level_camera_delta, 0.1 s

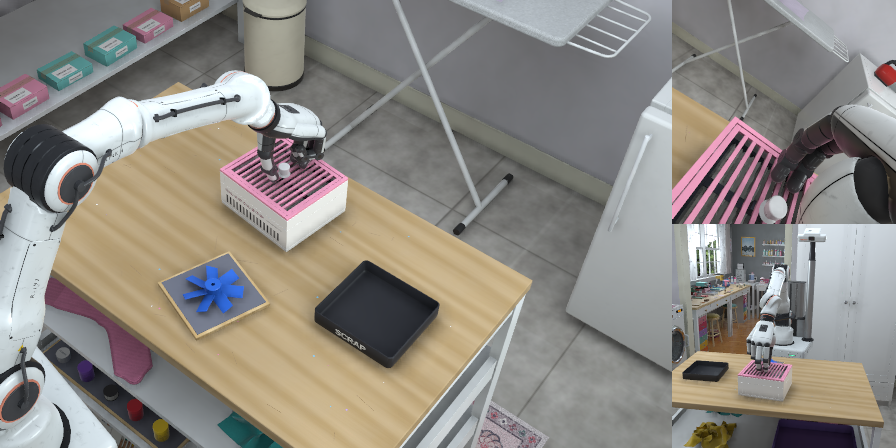R -36 1197 1334, 1 100 0, 68 -1 73, 50, tips 21 31 177, 34 102 178, 9 102 178, -14 57 94, -30 55 85. Base. Camera 1318, 4 71 70, 100 -6 0

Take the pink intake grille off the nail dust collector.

R499499499500500500496t500504500i500497500m500497500r499500500l500500500
